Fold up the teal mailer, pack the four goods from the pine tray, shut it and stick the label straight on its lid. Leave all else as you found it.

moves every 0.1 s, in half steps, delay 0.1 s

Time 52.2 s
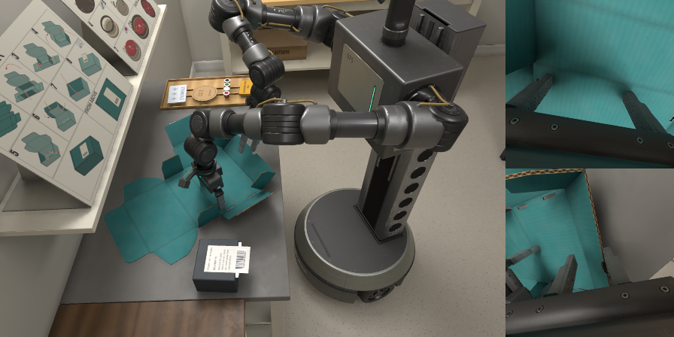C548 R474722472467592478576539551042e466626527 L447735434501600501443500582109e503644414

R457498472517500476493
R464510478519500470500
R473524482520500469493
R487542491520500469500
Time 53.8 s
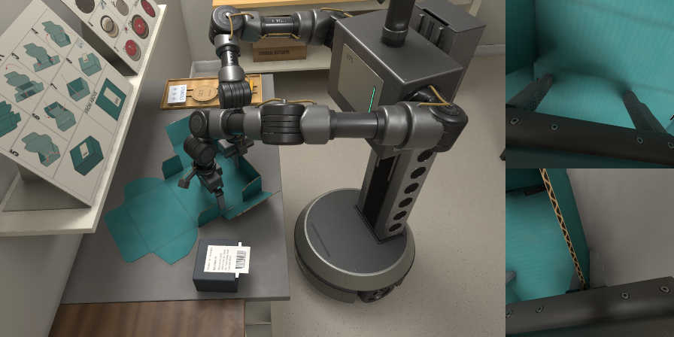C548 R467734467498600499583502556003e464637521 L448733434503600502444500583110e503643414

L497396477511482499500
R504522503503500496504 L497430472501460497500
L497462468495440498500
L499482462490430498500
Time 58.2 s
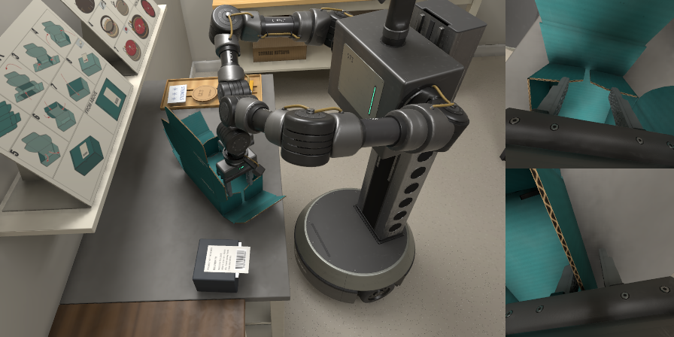C548 R467734468499600500582501557030e464637522 L471717426499600500418499443062e513627385

R491450500
R489408501500500500507 L504528504
R480384505496492502500
R471386513492478502504e519418546
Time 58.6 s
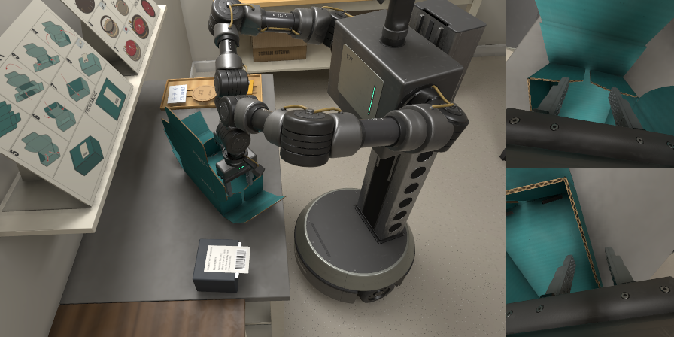C548 R465722468499600500582501557047e465630524 L471717426499600500418500443062e513627385

R458406523487460502500
R446424532482446505504
R439434535479436506500 L504528503
R437436539477430507500
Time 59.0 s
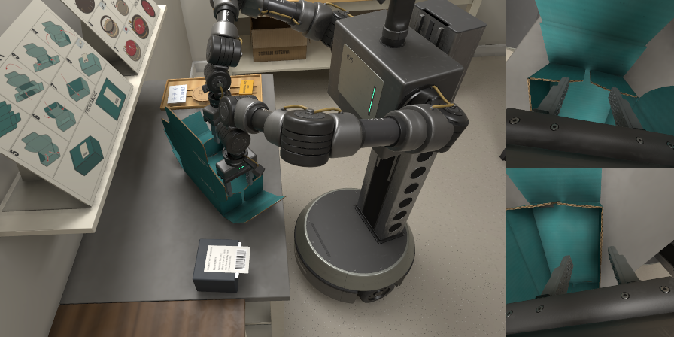C548 R455702474498599487557511581055e468616541 L471717426499600500418500443062e513627385

R435454544477432516500
R430480556476436528500
R425502565474442538500e512520622
R424506567473444540500e518530623
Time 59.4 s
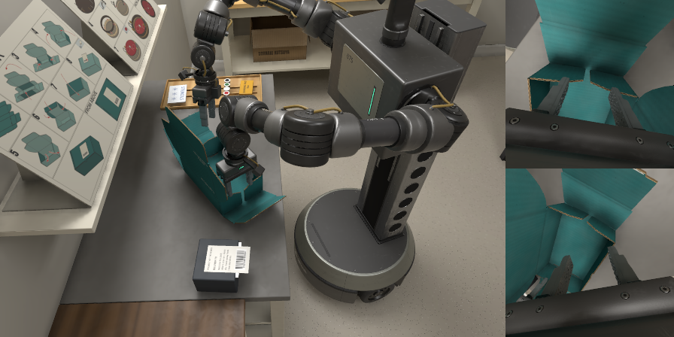C548 R444695482493596472520529594055e470615556 L471717426499600500418500443062e513627385

R424506567473444540500
R426506567473444540500
R428508566472446539500
R428510566472450537500
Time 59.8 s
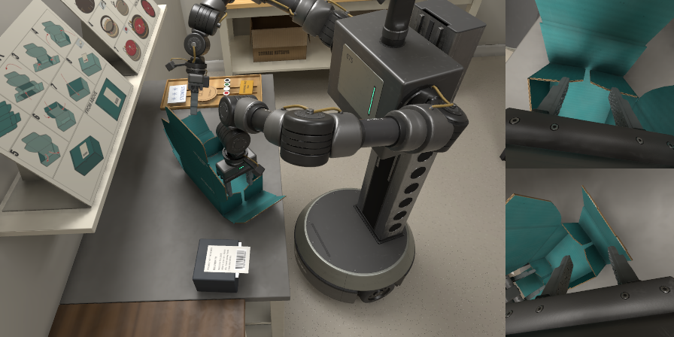C548 R430696496483585450475545586055e473623579 L471717426499600500418500443062e513627385

R423524561463464521500
R416546560454484498500
R424578541457496481500
R443604511469498480500
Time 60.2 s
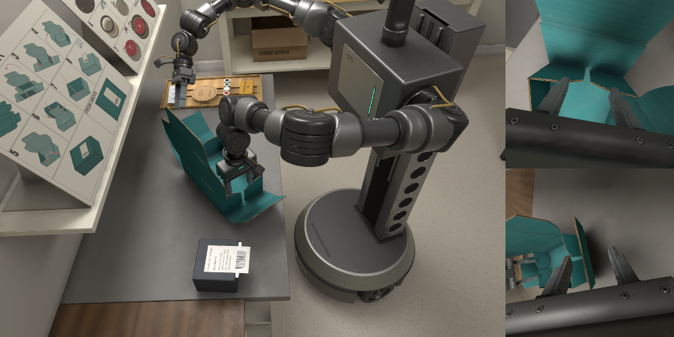C548 R415702508488567427455562565055e477637593 L471717426499600500418500443062e513627385

R467594488483498484500
R486552485
R495516494
R499502498
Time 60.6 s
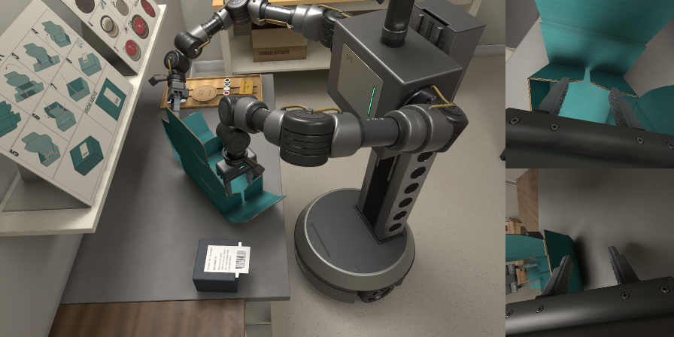C548 R409716508494560420460572557055e472652589 L471717426499600500418500443062e513627385

R499502498
R498502496
hold
R496504496
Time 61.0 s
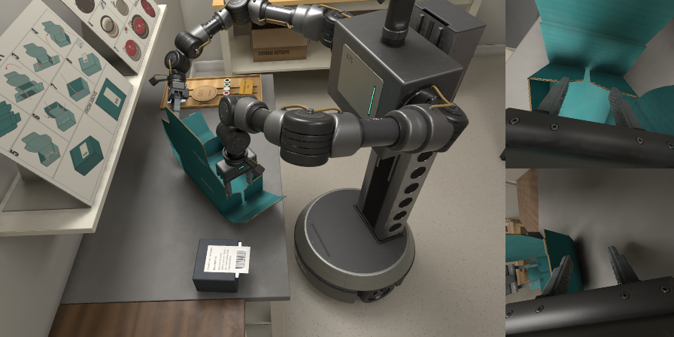C548 R410716508494560420460572557055e472652589 L471717426499600500418500443062e513627385

hold
hold
hold
R512498467501496497500e492488488
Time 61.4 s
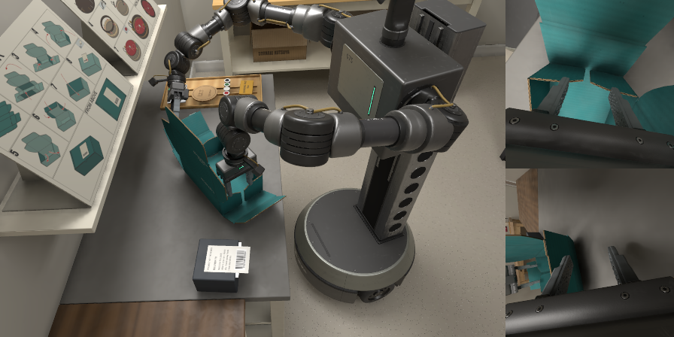C548 R409716507494560420460572557055e472652588 L471717426499600500418500443062e513627385

R527494435501494497500
R537492414503492496500
R538492416502492495500
R541492417500492496500
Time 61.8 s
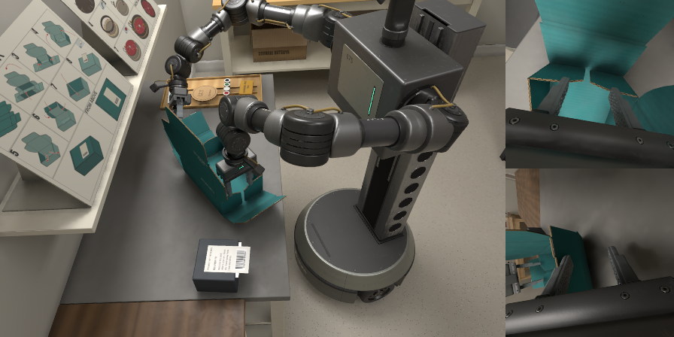C548 R415715495498561421459572556055e470650584 L471717426499600500418500443062e513627385

R542492416500494496503
R546492418498496496500
R550492421499498498497
R551498425504500503500e490490471
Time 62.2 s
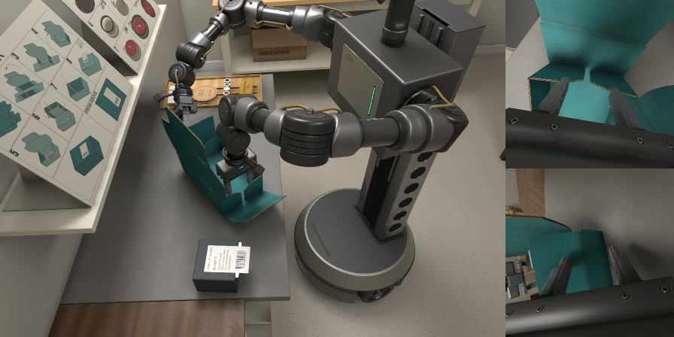C548 R424713479503560420459574554058e467650578 L471717426499600500418500443062e513627385

R550502430513500507495e488472463
R532508452522500516500
R517514476531500522500
R504516491536500527500
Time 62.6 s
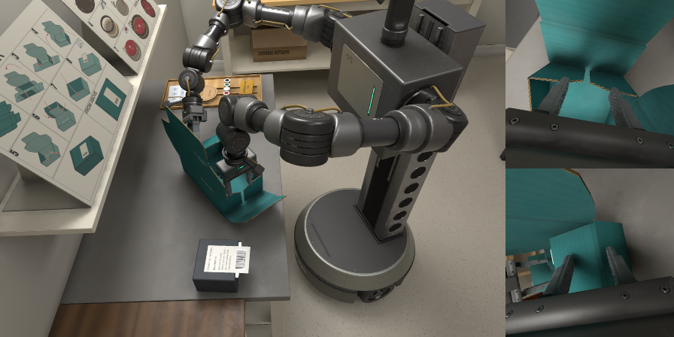C548 R432713468498568426454565561051e465646572 L471717426499600500418500443062e513627385

R504518494538498526500
R502520495538498526500
R500522496537500524497
R500522496535500525500
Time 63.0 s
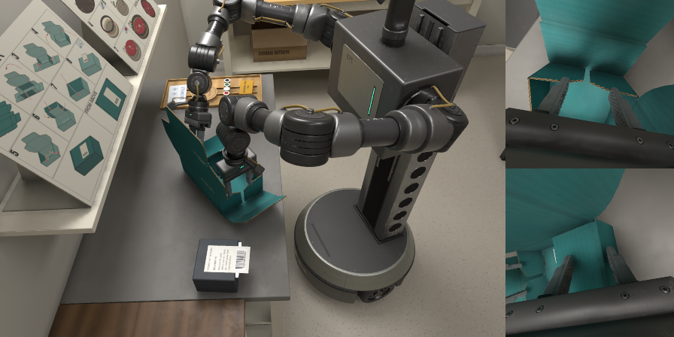C548 R433715467484582445445538574051e464636561 L471717426499600500418500443062e513627385

R500524496536500527494
R498530496538498526500
R498540496537500524500e503480400
R496556500533500521500
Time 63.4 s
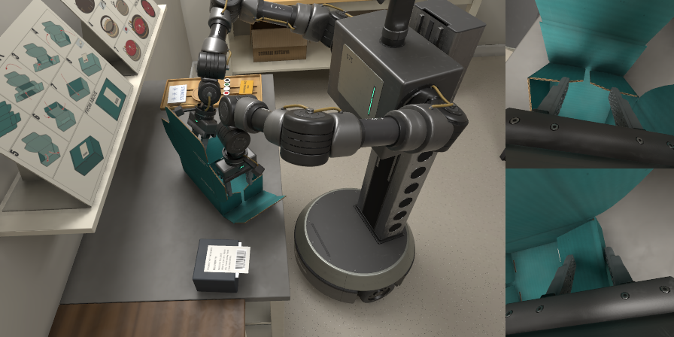C548 R433719467468588466440509580046e464629546 L471717426499600500418500443062e513627385

R492564506528500520492e497526428
R489554510520500512500
R491538509513500507488
R490522507
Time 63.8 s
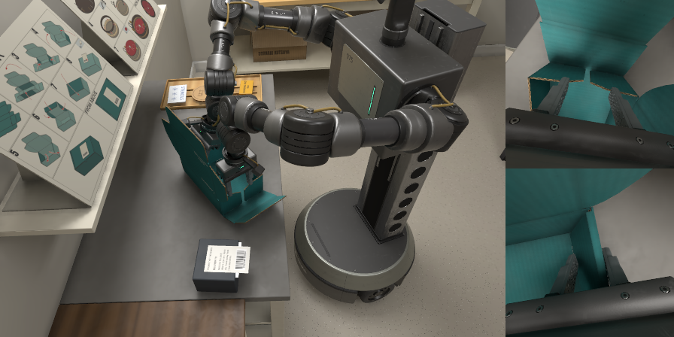C548 R432727469457588482441487580033e464631532 L471717426500600500418500443062e513627385

R492518506503500501490
R489516510503502501490
R489516510505502502490e496516502
R489520510508502503490
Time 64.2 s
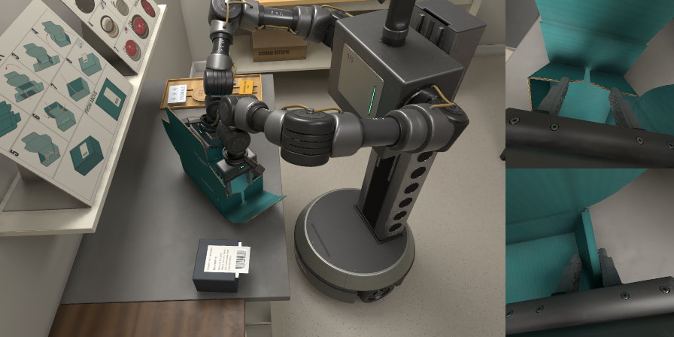C548 R431727469457588480440489579027e463631534 L471717426499600500418500443062e513627385

R489526510508502503490
R488526513508502503490
R488526513509502504490 L504528503
R488522513509502504490
